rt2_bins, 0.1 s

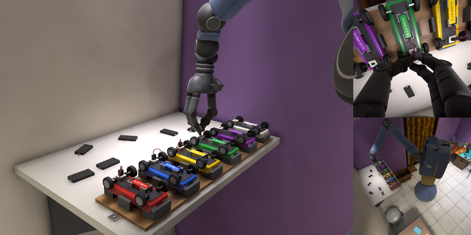R 241 -852 894, 4 12 -99, 86 49 10, 0, tips 0 -8 176, 15 12 179, -15 3 176. Base. Camera 356 109 1231, -4 -95 -31, -100 3 3

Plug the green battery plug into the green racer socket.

0 130 128 128 127 129 129 255 128 128 128 128 128 128 128 128 128 128 128 128
